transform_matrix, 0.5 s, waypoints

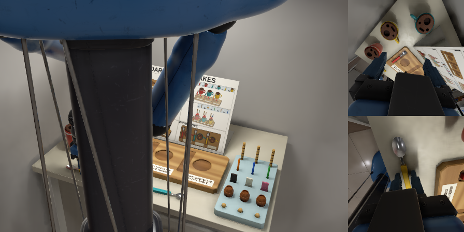R 377 133 18, 0 0 -100, 88 -48 0, 26. L 680 29 278, 0 0 -100, 16 -99 0, 94. Base. Camera -654 -24 843, 85 -13 -51, -14 -99 3
right matrix: 0.476 0.880 0.000 0.377 0.880 -0.476 0.001 0.133 0.001 -0.001 -1.000 0.018; gripper: 0.026
left matrix: 0.987 0.159 -0.001 0.680 0.159 -0.987 0.002 0.029 -0.001 -0.002 -1.000 0.278; gripper: 0.094
base: 0.000 0.000 0.000

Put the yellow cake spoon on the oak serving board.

right matrix: 0.476 0.880 0.000 0.377 0.880 -0.476 0.002 0.132 0.001 -0.001 -1.000 0.021; gripper: 0.009
left matrix: 0.987 0.159 -0.001 0.680 0.159 -0.987 0.002 0.028 -0.001 -0.002 -1.000 0.278
